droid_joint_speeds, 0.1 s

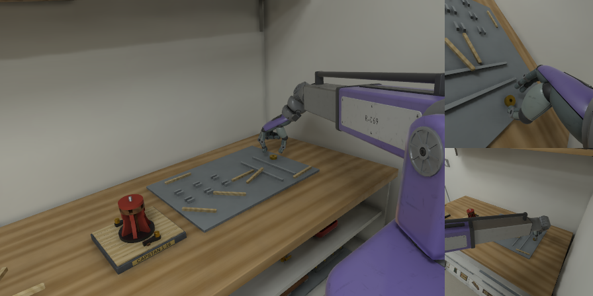R joints 34 82 249 36 -69 -74, 739 -333 49, 0 0 -100, 86 51 0, 42, tips 15 19 122, 24 76 123, 7 76 123, -9 32 78, -19 32 71. Torso joints 698. Base. Camera -27 439 498, 76 -54 -37, -60 -79 -7

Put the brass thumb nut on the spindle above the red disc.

[0.01, -0.08, 0.006, 0.03, 0.03, -0.10, 0.55, 0.000, 0.000, 0.000, 0.000, 0.000, 0.000, 0.000, 0.000, 0.000, 0.000, 0.000, 0.000, 0.000, 0.000, 0.000, 0.000, 0.000, 0.000, 0.00]
